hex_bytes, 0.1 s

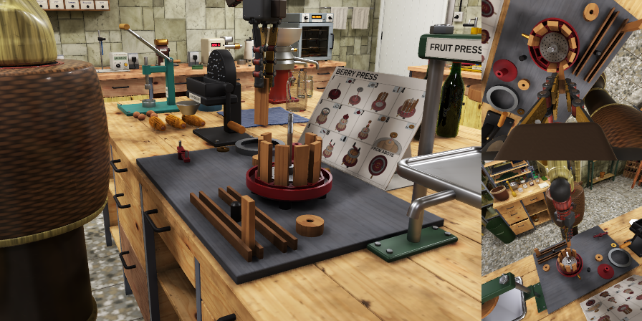R 46 124 967, -1 100 -1, -53 -1 -85, 11. Base. Camera 1234, 0 31 95, 100 0 0

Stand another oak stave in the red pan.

89A70A7D180680D762FFD800800800
